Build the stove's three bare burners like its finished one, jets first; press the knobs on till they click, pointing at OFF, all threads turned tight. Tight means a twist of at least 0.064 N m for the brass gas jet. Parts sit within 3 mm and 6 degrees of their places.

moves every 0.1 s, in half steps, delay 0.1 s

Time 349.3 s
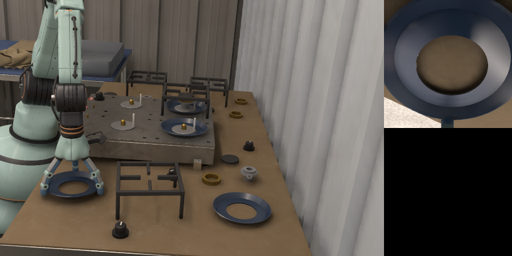C522 R430660529500600501516501401142t500423647i573541644m427541644e413537588

R533396528500496500500
R556392547500494500500
R574392572500492500500
R582396587502492501500
R579406597502490501500
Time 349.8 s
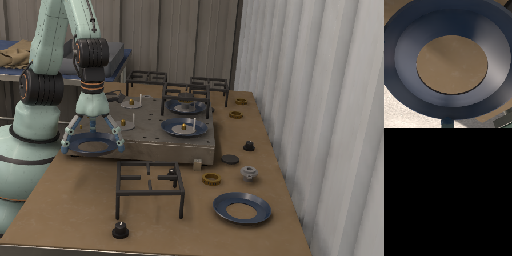C522 R444631542500600499521499402142t500423647i573541644m427541644e406531608

R571424602502490501500
R562454606503490499500
R554482608503490499500
R545496612503490499500
R535500618504490500500
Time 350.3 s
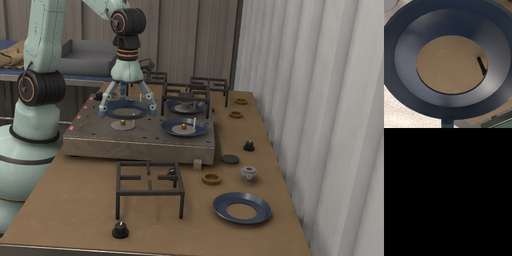C522 R461618570499600499530499405142t500423647i573541644m427541644e396529619

R522500620504490500500
R513500624503490499500
R504498628503490499500
R497498632504490500500
R487500637504490500500
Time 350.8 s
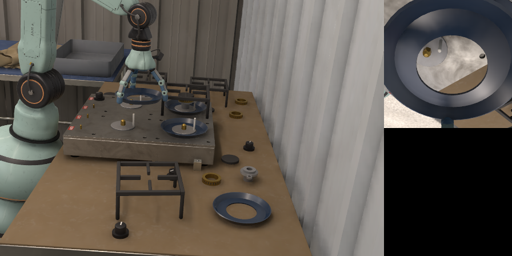C522 R466618604499600499539500408142t500423647i573541644m427541644e386528618

R476502640504490500500
R465508643504490500500
R460520640504492500500
R459538626504492500500
R462550605503494502500
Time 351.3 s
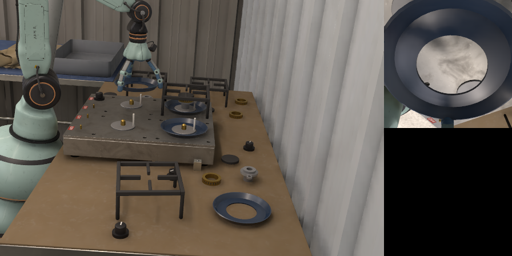C522 R458621642499600500547501412142t500423647i573541644m427541644e384528609

R474540566503496502500
R487526532
R494512510
hold
hold
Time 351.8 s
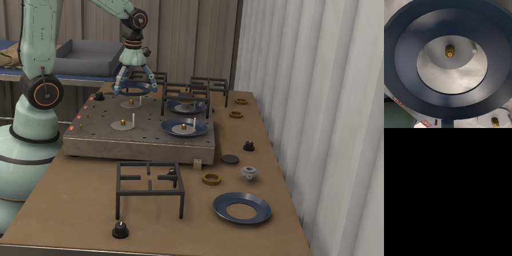C522 R454629654499600501549502413142t500423647i573541644m427541644e390528608

hold
R499514502i452474505m548472505
R498528503
R499538502502500501500
R500542500
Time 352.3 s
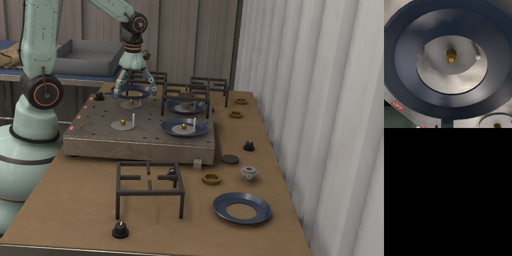C522 R453633655498600502549503413142t500423647i573541644m427541644e392528609

R500536500
R500528500
R500520500
R500516500
R500512500
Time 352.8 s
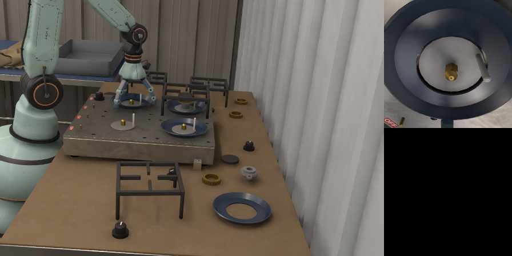C522 R453642655498600503549503413142t500423647i573541644m427541644e396529612

R500510500
hold
hold
R500500500500500500500
hold
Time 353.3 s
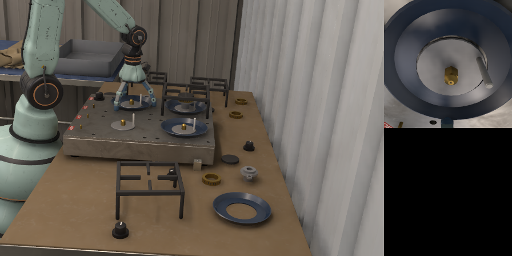C522 R453643655499600502549503413142t500423647i573541644m427541644e397529613

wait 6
Rt500537503i454474505m547474505
Rt500517504i478488507m522488507
Rt500499500i500500501m500500501
Rt500498500i502501500m498501500
Rt500497500i503502500m497502500
Rt500489495i506504496m494504496
Rt500485492i508506494m493505494
Rt500490494i504503496m496503496
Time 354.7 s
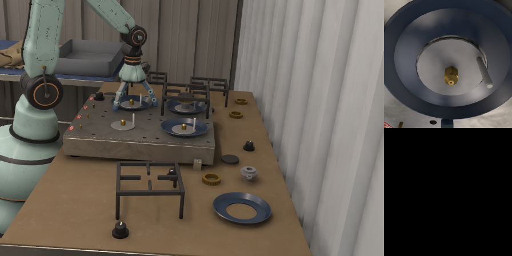C522 R453643655499600502549503413142t500413644i579545642m421545642e397529613

Ri501501499m499501499
Ri498499501m501500501
Rt500501500
R500496500
R500488500m501500500
R500478500
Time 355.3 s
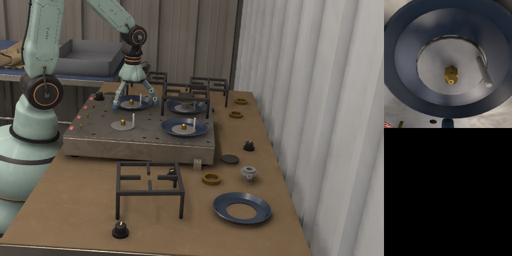C522 R453643655499600502549503413142t500407640i581546640m419547640e397529613

R500470500
R500474500
hold
R500498500
hold
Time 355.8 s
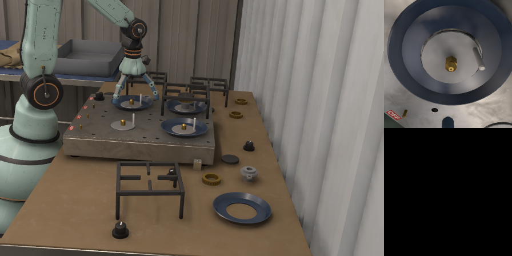C522 R454637655499600503549503413142t500407640i581546640m419546640e394528611

Ri498499501m501500500
R500496500t500511507i489494507m510494507
R500488500
R500472500t500510505i490495505m509495505
R499454502t500508501i490495501m510494502
R500450504500494500500t500506500i489494500m511494500
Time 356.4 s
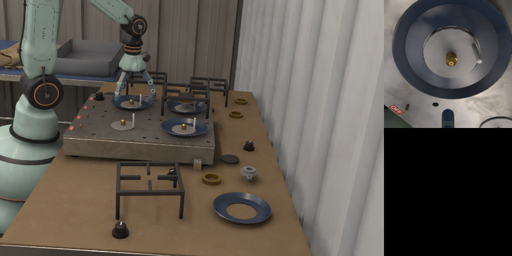C522 R453633655499600502549503413142t500419647i569540647m430541646e392528610

R502458513500484500500t500505500i490494500m510494500
R505476528500472500500t500506500i490494500m510494500
R506490542500456500500t500509500i490494500m511494500
R508498555500442500500t500509500i490494500m510494500
R510500563501432498500t500509500i490494500m510494500
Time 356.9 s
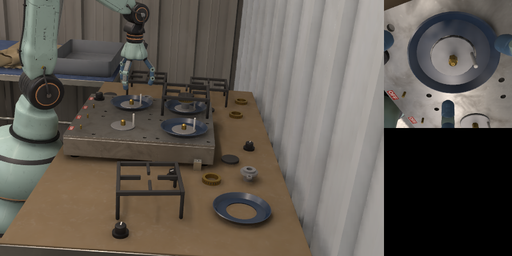C522 R455625662499600502571502430110t500432647i552530647m447530647e393528609

R510502568501426498500t500508500i491494500m510494500
R510500568501426498500t500508500i496497500m504497500
R509500569501426498500t500509500i497498500m504498500
R511500570501426498500t500510500i498499500
R511500570503426499500t500499500
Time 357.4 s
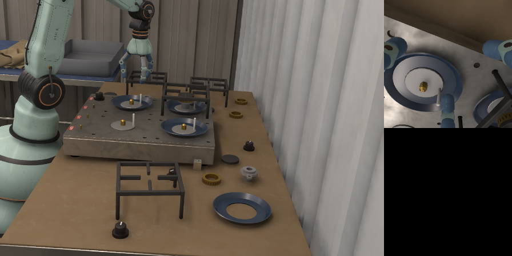C522 R457625681499600501600501493086t500445647i543524647m457525647e404530618

R510500568503426499500t500507500i485492498m514492498
R510502568501426498500t500504500i499500500m501500500
R509502569501426498500t500514499i488493498m512493498
R509510569501426498500t500501500i507504501m494503501
R509524569501426498500t500498500
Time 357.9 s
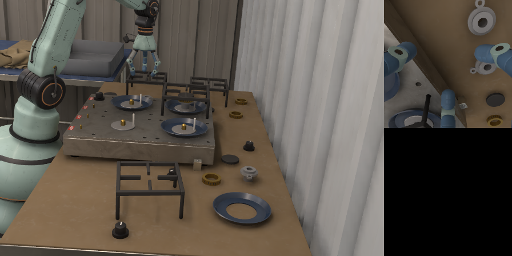C522 R460625700499600500580500560064t500456647i533519646m467519646e413534631

R510540563501432498500
R509552553501442498500i503502500m496502500
R506560538500458500500
R502564524500474500500
R500560512503486499500
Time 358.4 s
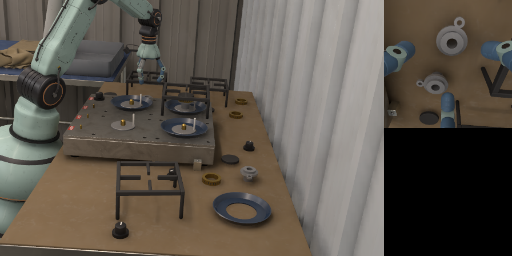C522 R463639714500600499538501592079t500452647i541524647m459524647e420541646

R501548503
R500530500
R500516500
R498508499
hold
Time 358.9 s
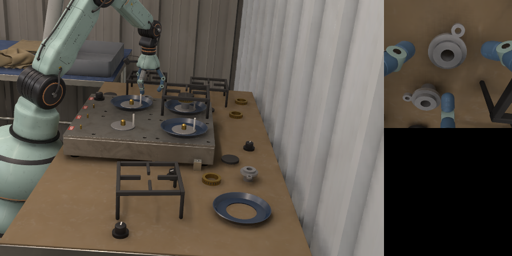C522 R463648715500600500535500594080t500452647i541524647m458524647e423544650

hold
R502502501500502500500t500501500i499499500m501500500
R500516500500506500500t500505500i496497500m504498500
R500532500500510500500
R500538500t500505500i496498500m504498500
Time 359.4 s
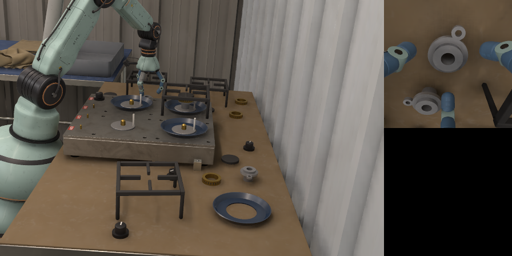C522 R463651715500600500537500593075t500455647i539522647m460523647e423544650

R500536500t500505500i495498500m504498500
R500526500t500505500i495498500m504497500
R500516500t500505500i495497500m504497500
R501508498t500506500i495497500m505497500
Rt500506500i495497500m505498500
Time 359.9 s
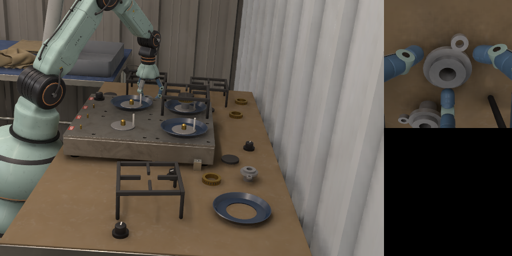C522 R463658715500600500539500592060t500463647i533519647m466519647e426547653

R500500500t500506500i495497500m505498500
Rt500506500i495497500m505497500
Rt500501500i500499500m505497500
Rt500502499i498499499m501499499
Rt500507498i492495497m507496497
Rt500512496i485492494m513492495
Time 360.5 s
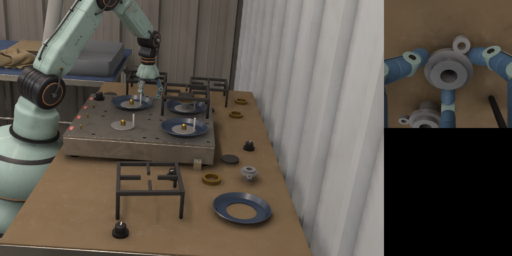C522 R463658715500600500539500592049t500469647i529516647m472517647e426547653

Rt500515495i482490493m517490494
Rm517490493
Rt500513495
hold
R500498500
R500488500500502500500
R499472497500506500500
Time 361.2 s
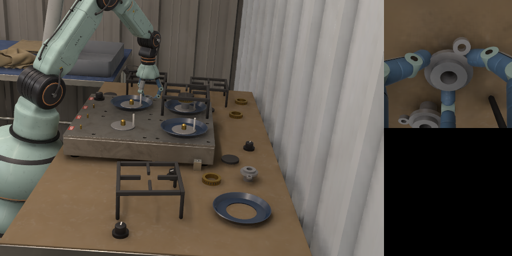C522 R463658715500600500539500592045t500471646i526515646m472516646e426547653

R497442485500520500500
R498416471500538500500
R494402453499560502500
R491400442499578502500
R492400433499590502500
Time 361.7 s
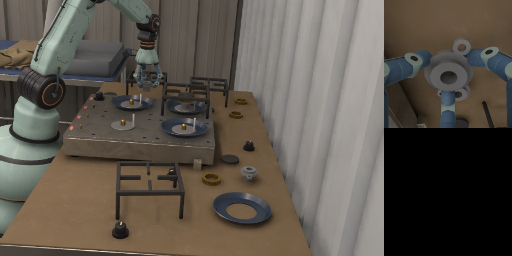C522 R462638708500600501570500571045t500471646i526515646m472516646e420539643

R491410431497592501500
R491434431497594501500
R493464432499594502500
R493486432499596502500i483492494
R493496432497594501500
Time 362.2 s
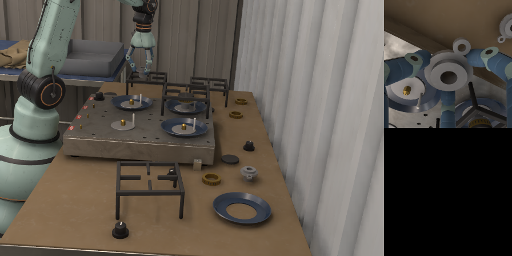C522 R459620689500600501600500491045t500471646i526515646m472516646e408531625

R491500431497594501500
R491500431499592502500
R493498432499594502500
R493498432497594501500
R492500433497592501500
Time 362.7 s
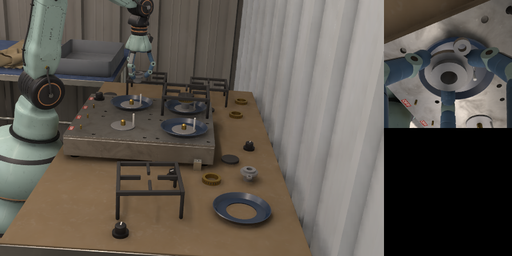C522 R457620670499600501554501416045t500471646i526516646m472516646e399529613

R491500438497588501500
R494506446497574501500
R496514459497556501500
R498530476497534501500
R499542490498514499500
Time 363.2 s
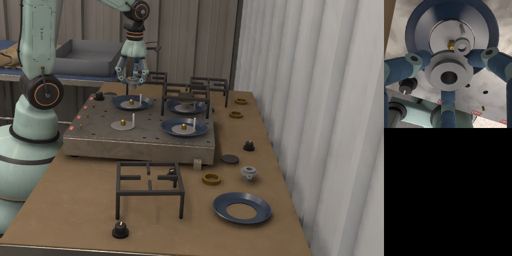C522 R455623655499600501488500401045t500471646i526516646m472516646e390528608

R499538497500504500500
R500522500
R500510500
hold
hold
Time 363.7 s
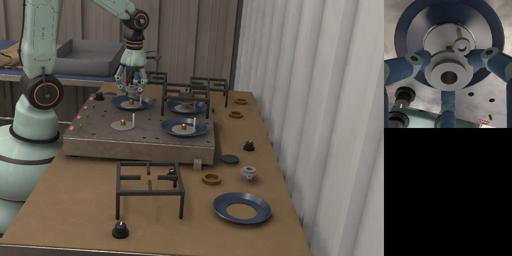C522 R455630654498600500485500401045t500471646i526516646m472516646e392528609

hold
R500502500499500497500
R500506500
R498508499
R498508499499498497500
R500508500
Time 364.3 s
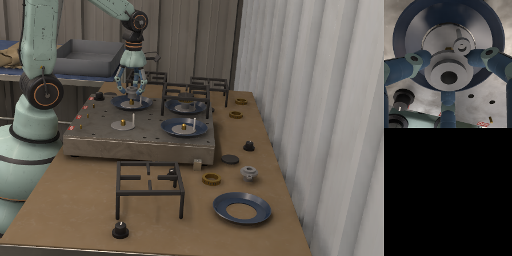C522 R454631654500600500485500401045t500471646i526516646m472516646e392528609

R500510500
R500510500
R500510500
R500510500
R500508500
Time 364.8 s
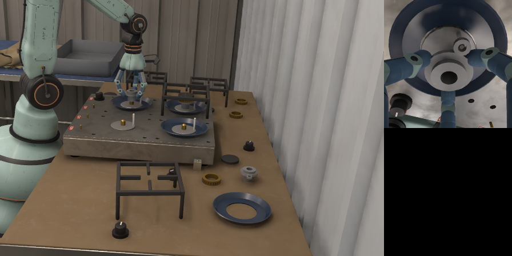C522 R454634654501600500486500401045t500471646i526516646m472516646e393528610

R500508500
R500510500
R500510500
R500508500
R500506500
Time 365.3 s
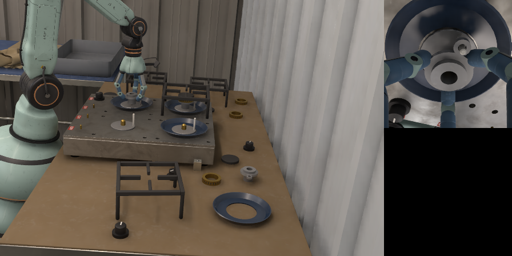C522 R454636654501600500486500401045t500471646i526516646m472516646e394528611

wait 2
Rt500509497i487494496m514493495
R500502500t500503499i496498499m505497499
Rt500499500i501500500m499500500
Rt500497500i503501500m497501500
Rt500495500i504502500m496502500
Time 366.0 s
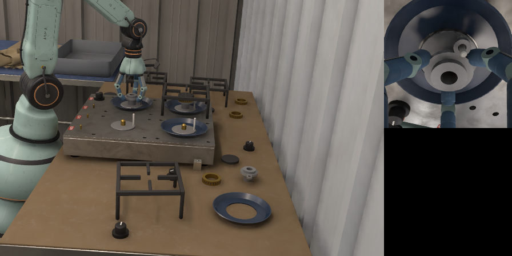C522 R455637654501600500486500401047t500470646i527516646m471517646e394528611

Rt500488500i509505500m491505500
Rt500490500i507504500m494504500
Rt500494500m497502500
hold
hold
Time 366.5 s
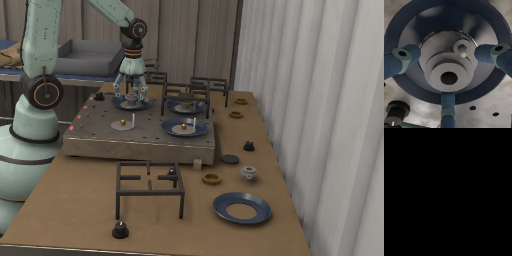C522 R454637654501600500486500401068t500458646i536521647m463521646e394528611

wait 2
R500486500t500494500i506503500m495503500
R501468498
R509438491
R521414482499498502500
R547418465499494502500
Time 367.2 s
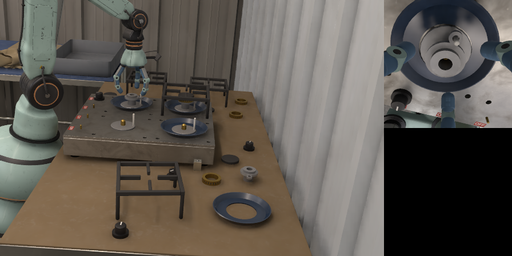C522 R456627653501600500486500401079t500453646i541524647m459524646e391528609

R575434444500492500500
R595464429500490500500
R603488423499490502500
R596500428497490501500
R582504436498490499500
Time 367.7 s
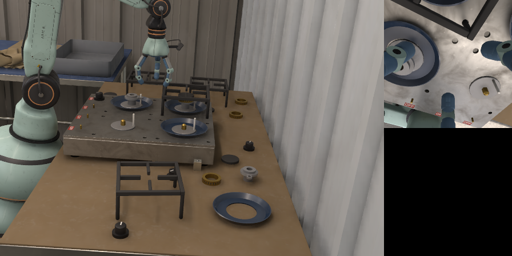C522 R478615636499600501494501400079t500452646i542524647m459524646e395528614

R553510459
R528514479
R511510492
R503504499498498499500
hold
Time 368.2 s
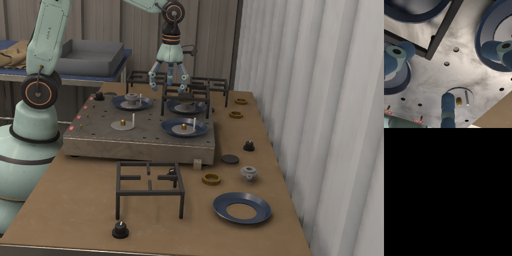C522 R488617628500600500498500400079t500452646i542524647m459524646e405530616

R500500500
hold
B500502500
B500505500
B500510500
B500514500
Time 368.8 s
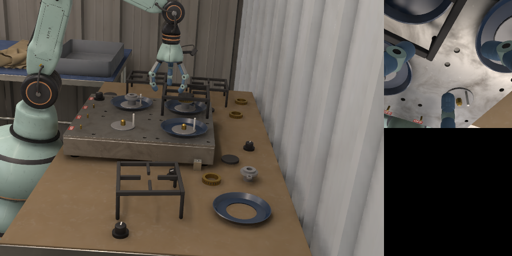C522 R488617629500600500498500400079t500452646i542524647m459524646e405530617

B500517500
B500520500
B500523500
B500527500
B500529500
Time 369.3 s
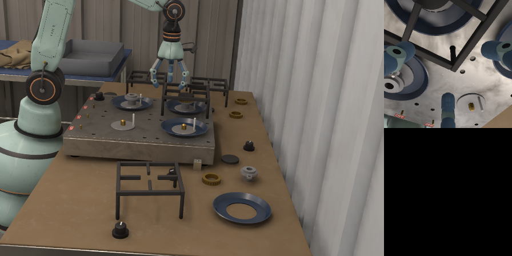C522 R488617640500600500498500400079t500452646i542524647m459524646e405530627

B500531500
B500534500
B500535500
B500536500
B500537500
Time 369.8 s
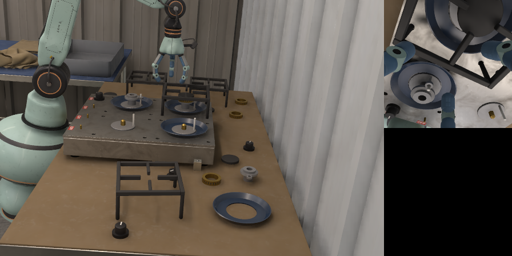C522 R488617657500600500498500400079t500452646i542524647m459524646e406530645

B500538500
B500538500
B500537500
B500536500
B500536500
